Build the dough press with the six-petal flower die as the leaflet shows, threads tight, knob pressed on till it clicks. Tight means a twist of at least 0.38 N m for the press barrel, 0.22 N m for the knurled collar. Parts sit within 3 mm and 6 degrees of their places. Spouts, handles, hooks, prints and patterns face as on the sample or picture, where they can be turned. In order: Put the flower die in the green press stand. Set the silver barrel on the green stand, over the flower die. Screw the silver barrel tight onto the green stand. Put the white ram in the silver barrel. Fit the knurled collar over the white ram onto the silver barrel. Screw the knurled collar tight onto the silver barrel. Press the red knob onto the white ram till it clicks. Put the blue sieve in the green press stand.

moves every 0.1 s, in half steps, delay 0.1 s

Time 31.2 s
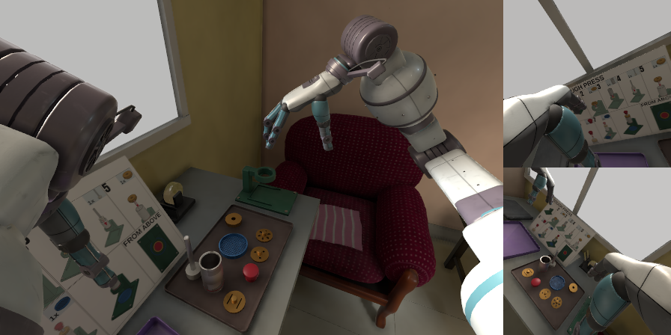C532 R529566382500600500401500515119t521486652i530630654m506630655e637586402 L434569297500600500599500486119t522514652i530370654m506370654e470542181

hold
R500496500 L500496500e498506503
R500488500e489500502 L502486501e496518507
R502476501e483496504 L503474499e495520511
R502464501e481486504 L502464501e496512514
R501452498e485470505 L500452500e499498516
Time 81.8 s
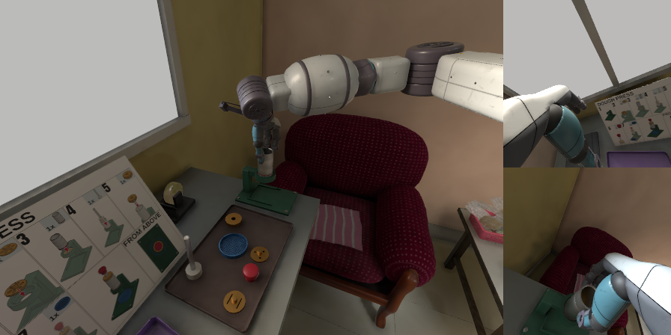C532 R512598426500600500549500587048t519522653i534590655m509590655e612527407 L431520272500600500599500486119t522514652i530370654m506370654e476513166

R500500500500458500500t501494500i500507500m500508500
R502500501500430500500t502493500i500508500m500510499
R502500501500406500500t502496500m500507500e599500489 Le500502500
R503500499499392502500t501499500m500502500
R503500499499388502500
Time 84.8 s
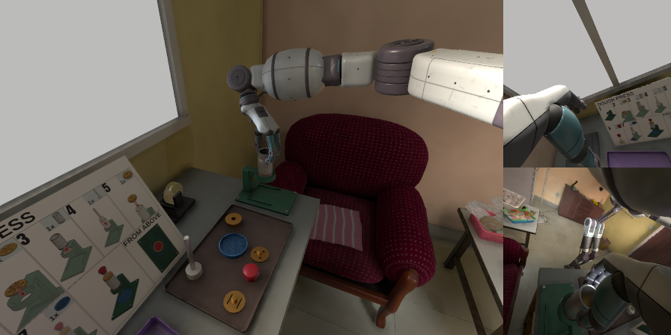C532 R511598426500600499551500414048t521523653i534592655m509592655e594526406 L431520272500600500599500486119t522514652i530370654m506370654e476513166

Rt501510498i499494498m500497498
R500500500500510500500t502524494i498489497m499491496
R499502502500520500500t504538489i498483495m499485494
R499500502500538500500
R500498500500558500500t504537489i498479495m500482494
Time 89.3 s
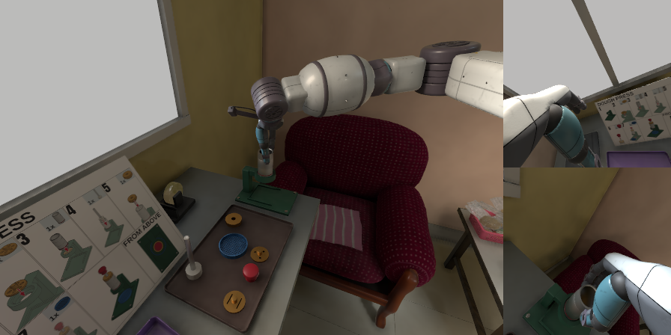C532 R512598426500600501521499598042t514525652i535588655m508588654e621527406 L431520272500600500599500486119t522514652i530370654m506370654e476514166

R496498500498520499500
R496498500498532499500t526540487i496480494
R496498500498536499500
R496498500498534499500
R497500501500526500500
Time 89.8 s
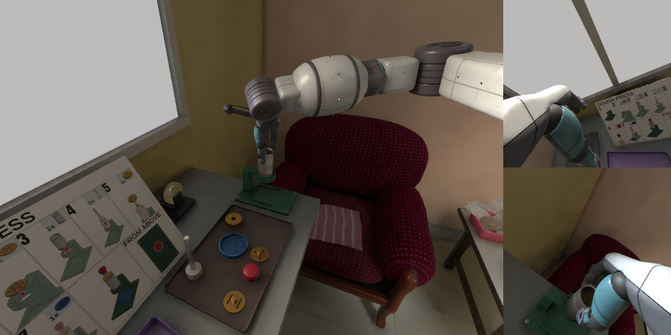C532 R512598426500600500535500594043t522525653i535588655m508589654e617527406 L431520272500600500599500486119t522514652i530370654m506370654e476514166

R500500500500516500500
Rt507537488i496481495
Rt497530491m500481494
R503498495t494529491
Rt497515497i499491498m500490498
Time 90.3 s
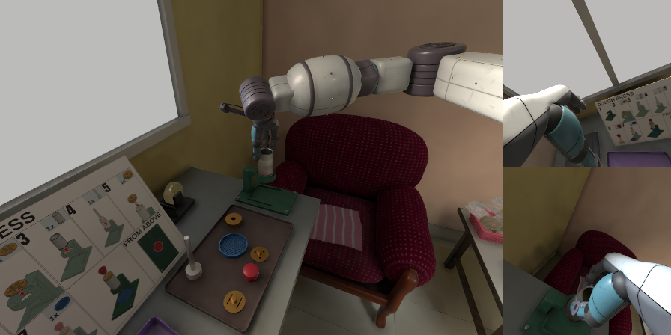C532 R511598427500600500542500591035t539532652i533586654m508589654e614527407 L431520273500600500599500486119t522514652i530370654m506370654e476514166

R503498495498500499500t501500500i501500500m500499500
Ri500501500m500501500
R505498496500498500500t501500500
R503498495500498500500i499501500m500501500
Rt499500500
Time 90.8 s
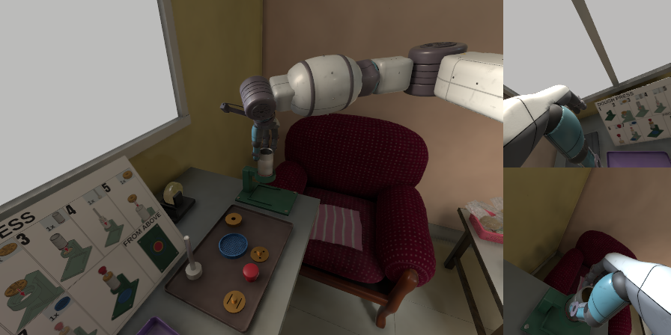C532 R511598427500600500541500591040t541529652i534588655m508591655e614527407 L431520273500600500599500486119t522514652i530370654m506370654e476514166

R502500497t498496500i500504500m500505500
Rt490488500i500509499m501509499
Rt487484500i500513499m501511499
Rt485490501i500508500m501506500
Rt490497501i500502501m501501501
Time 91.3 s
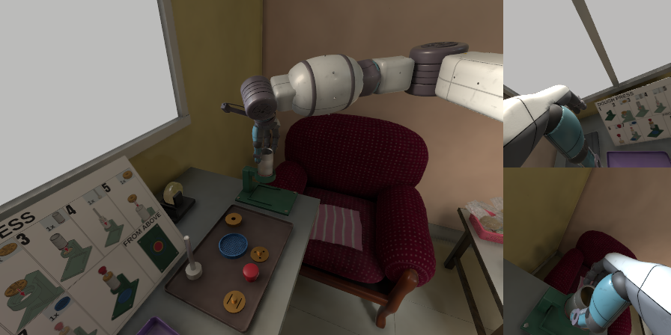C532 R512598426500600500541500591063t530517653i534600654m508601654e614527407 L431520272500600500599500486119t522514652i530370654m506370654e476514166

R500494500500498500500m500498501
R500482500500492500500t497501500m500498500
R498460499500484500500
R498440496500476500500
R491434485500470500500
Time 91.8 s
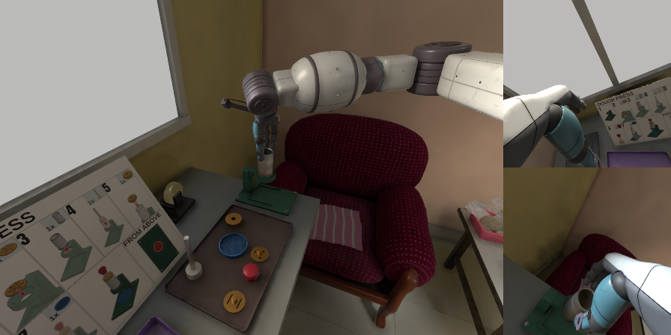C532 R511591426500600500532500595063t522516653i534599655m509599654e617526406 L431520272500600500599500486119t522514652i530370654m506370654e476514166

R482444469500464500500
R470466450500462500500t500503500i500496500m500497500
R458488435500462500500t500507500i500493500m500493500
R449504423499462502500t500510500i500490500m500490500
R445512415499462502500t500511500i500489500m500489500
